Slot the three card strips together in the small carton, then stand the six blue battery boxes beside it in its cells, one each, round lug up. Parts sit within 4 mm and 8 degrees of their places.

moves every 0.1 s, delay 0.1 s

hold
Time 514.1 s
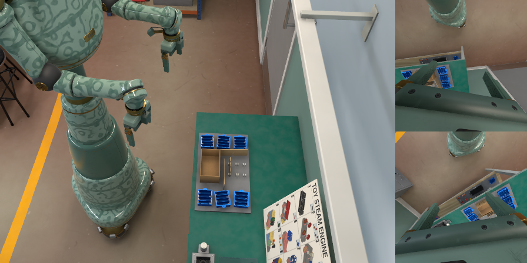C552 R452779459501600500540500592110e380722472 L478774550501600501540499592110e414725584

Re499500495
Re498500487
Re497500483
hold
hold
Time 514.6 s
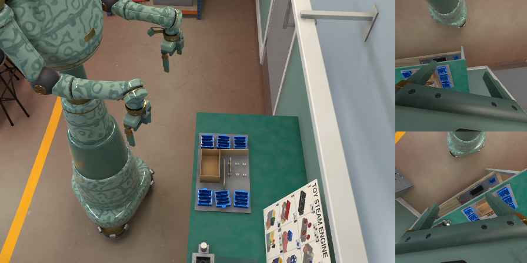C552 R452779459501600500540500592110e379722467 L479774550501600501540499592110e414725584

hold
hold
B501499501
B505495502
B510490503
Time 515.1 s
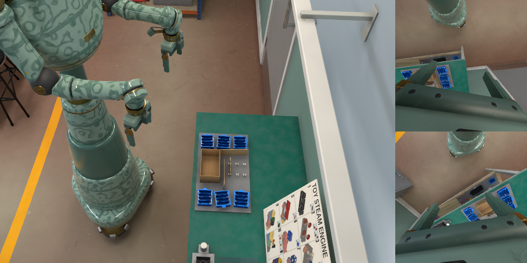C552 R453779459501600500540500592110e380722466 L479774549501600500540499592110e415725583

R500500498 B514486505
B517483507
B521479509
B525476510
B528473511
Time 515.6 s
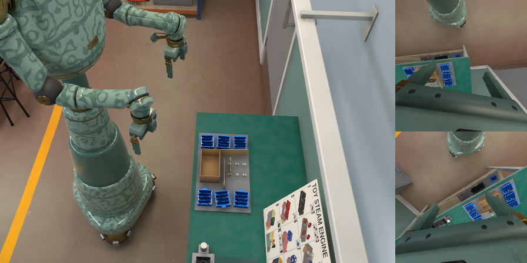C552 R460779448501600500537500593110e387722452 L483774539501600500537499593110e418725570

B529471511
B530469512
B531469512
B530470512
B530471512
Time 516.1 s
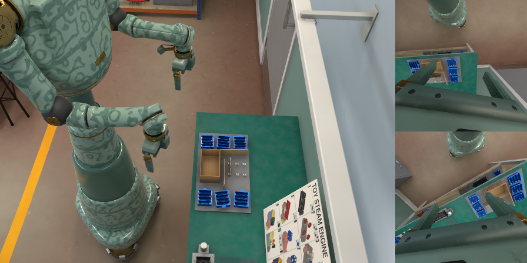C552 R473779429501600500533500594110e399722432 L492774521501600501533499594110e425725551

B528473511
B526474510
B523476509
B520480508
B516484506
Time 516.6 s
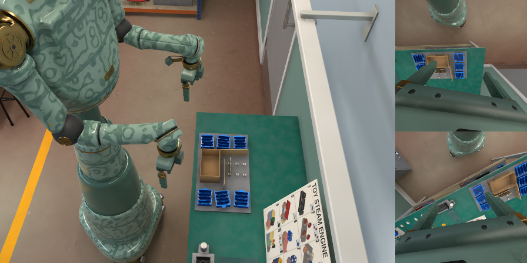C552 R483779415501600500529500596110e410722415 L499774508501600501530499596110e432725535

B512488505
B508492503
hold
hold
hold
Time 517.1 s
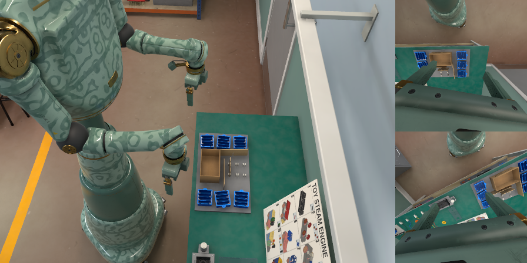C552 R486779412501600500528500596110e413722411 L501774505501600501529499596110e433725531

hold
hold
hold
R499497497500497500475 L500500500500500500460
R498492494499493500500 L499500500500500500460
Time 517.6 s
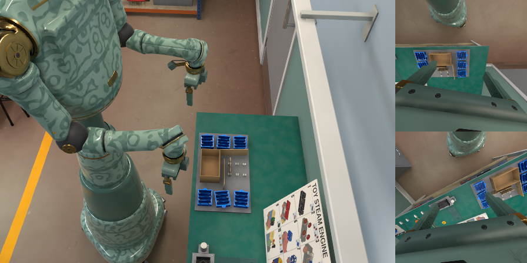C552 R486779411501600500527500596110e413722410 L501774505501600501529499596104e433725531

R496482484497483500500 L499499500500500500460
R494472474495473499500 L500499500500500500462
R492463465494464498500
R492456460493457497500
R492454459493454496500
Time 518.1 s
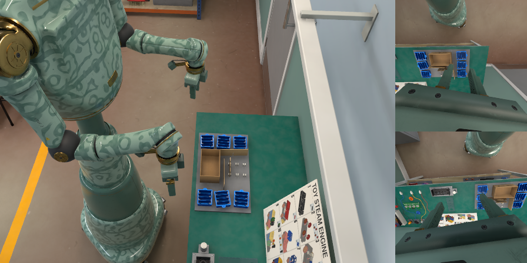C552 R483762397507599492474510596085e408722399 L501774505501600501529499596036e434725531

R492454459493454495500 L499500500
R492454460495455494500
R492453460496454493500
R492453461498454492500
R492454463499455492500e482474456
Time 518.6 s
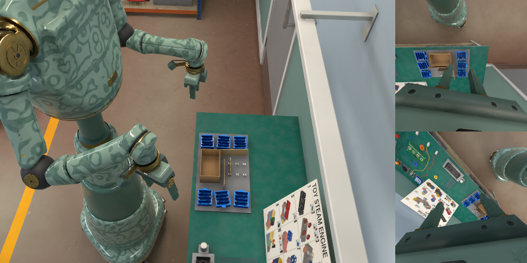C552 R479737375526597496413525542085e398713372 L501774505501600501529499596036e433725531

R493458467500460493500e487477466
R494465474501467494500e492480475
R496477483501478496500
R498488492500489497500
R500495497500496499500
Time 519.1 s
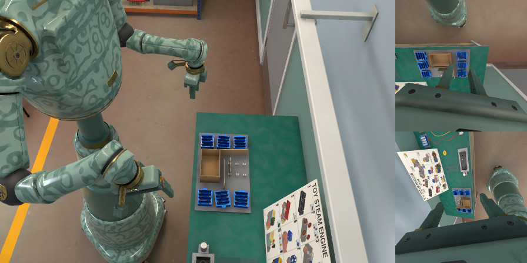C552 R476722363533594512406534494085e394704360 L501774505501600501529499596036e433725531

hold
hold
R500500500500500500500
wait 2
L502498496499502500500
L507495486497506499500
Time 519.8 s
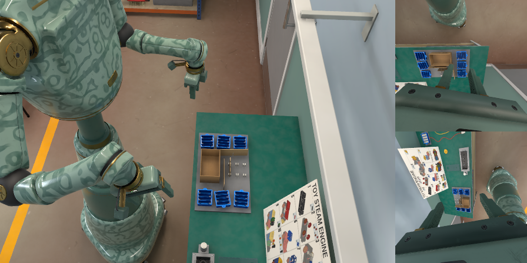C552 R477722363533594513406534493085e394704360 L501774505501600501529499596036e434725531

L513491472495512498500e518498497
L518487459494518498500e529495497
L521482450493523498500e537492495
L522477444492528497500e543487493
L521474443493531497500e548482493
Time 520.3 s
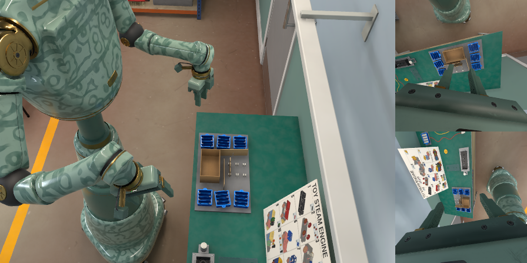C552 R477722363533594513406534493085e394704360 L510768485502599490557507582036e450721528

L519472448495533497500e552476493
L518472457497533497500e552471494
L519472467499532497500e552466495
L521475480502529498500e548462496
L524476492504525498500e544459497
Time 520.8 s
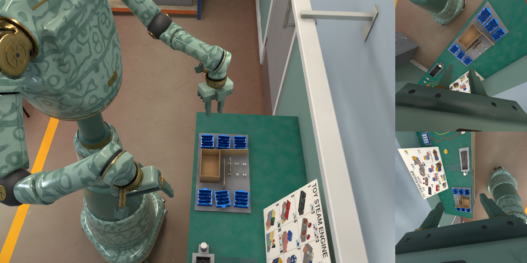C552 R477722363533594513406534493085e394704360 L521754461499599485594506535036e477705525

L526476501505521498500e539457499
L528476509506517498500e533458500
L528477514506512499500e526461501
L526479515505508499500e520466502
L521482514504505499500e514473502
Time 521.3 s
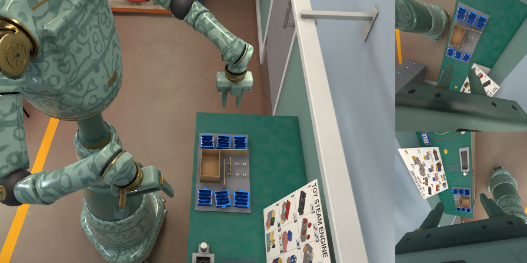C552 R477722363533594513406534493085e394704360 L535741464499600497600501503036e494684525

L516486511502504499500e510480502
L510491507501502499500e506488502
hold
hold
hold
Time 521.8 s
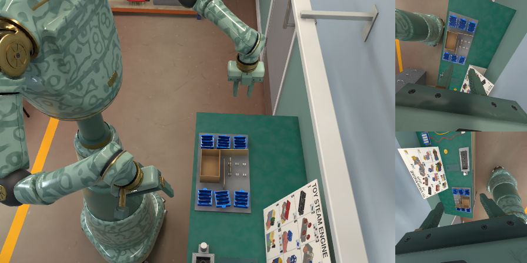C552 R477722363533594513406534493085e394704360 L541736468500600500600500499036e497678525

hold
R499500500
R499501500e498499498 L500501500
R499504501e496496492 L500504500
R499508500e494496488 L499507500e500508500
R500511500e494498488 L499510500e500512500
R500513500e495502489 L500513500e500516500
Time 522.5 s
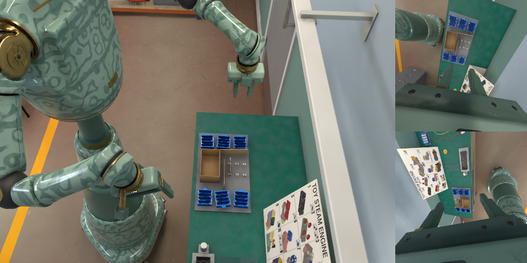C552 R476724363533594512406534493085e392703356 L541739468500600500600500499036e496681525

R500516500e495505489 L500517501e500519500
R500519500e495508490 L499520501e500521500
R499522500e495510492 L499522500e499522499
R499525501e495512494 L500525500e499523498
R499523500e497512494 L500523500e499522499
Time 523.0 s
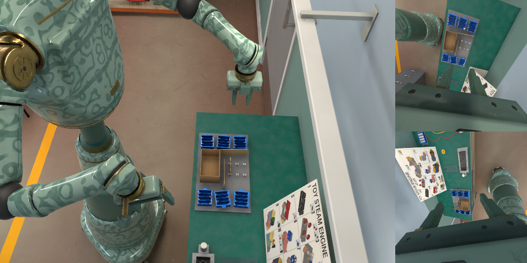C552 R476735363533594512406534493085e389708351 L541750468500600500600500499036e496692525

R500520500e498513494 L499520500e500521500
R500519500e499513495 L499520500e500521500
R499520501e498514495 L500520501e500521500
R499520500e498514495 L500520500e500521500
R500520500e499515496 L500520500e500521500
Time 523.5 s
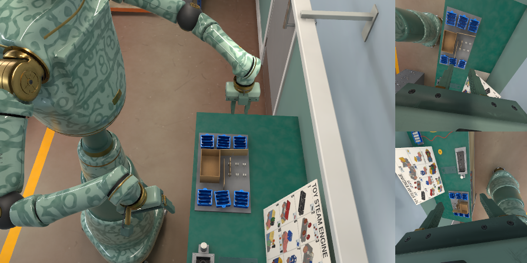C552 R476747363533594513406534493085e388715348 L541762468500600500600500499036e496704525

R500520500e499514496 L499520500e500521500
R500521501e499515496 L499520500e500521500
R499520500e499515496 L500520501e501521500
R499520500e499516496 L500521501e500522500
R500519500e500515497 L500520500e500521500
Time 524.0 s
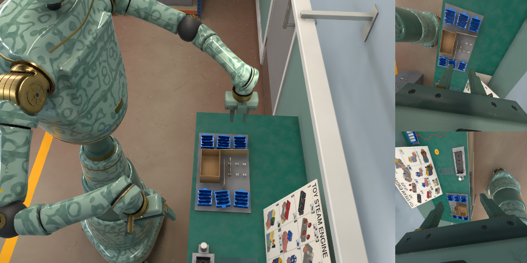C552 R476758363533594513406534493085e388723346 L541773468500600500600500499036e496716525

R500519500e500515497 L499520500e501520500
R500519500e500515497 L500519500e501520500
R499519501e500515497 L500519501e501521500
R499520501e500516497 L499519501e501521500
R500520500e500515497 L499519500e501520500
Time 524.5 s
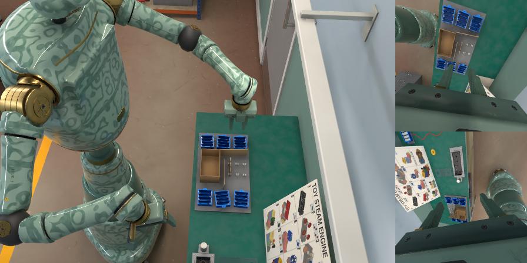C552 R476769363533594513406534492085e388731345 L541784468500600500600500499036e496727525

R500519500e500515497 L500519500e501520500
R499519500e500515497 L500520500e501521500
R499519500e500516497 L500520500e501521501
R500521500e500516497 L500521500e501521500
R500519500e500515497 L500518500e502520501
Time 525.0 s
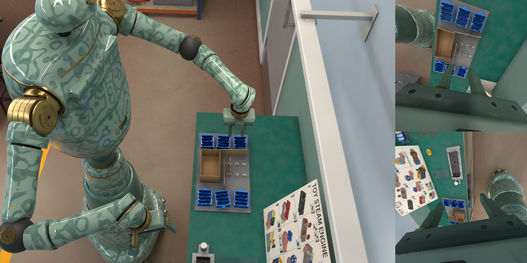C552 R476780363533594513406534493085e387740343 L541795468500600500600500499036e497738525

R500520500e500516497 L499520500e502521501
R499520501e500516497 L499520501e502521501
R499519500e500515497 L499519501e502521501
R500519500e501515497 L500519500e502521500
R500518500e501515497 L500519500e502520500
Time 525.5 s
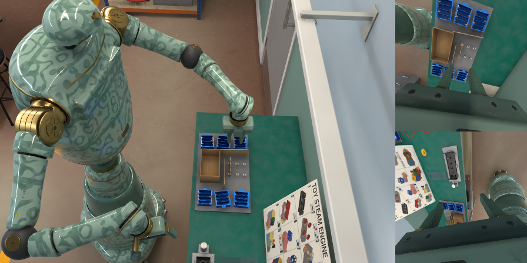C552 R476791363533594513406534493085e387748342 L541806468500600500600500499036e498750526

R500519500e501515497 L500520500e502520501
R499520501e501515497 L499520501e502521501
R499519501e501514497 L499518501e503520501
R499518500e501513497 L500518500e503519501
R500519500e501514497 L500519500e503520501
